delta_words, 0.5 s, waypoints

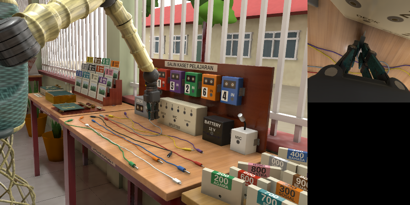R 7 365 1532, 8 99 6, 57 1 -82, 11. Base. Camera 425, 1 18 98, 100 -3 0

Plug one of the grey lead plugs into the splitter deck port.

R right 6 down 1 away 7 close 11 B500500500
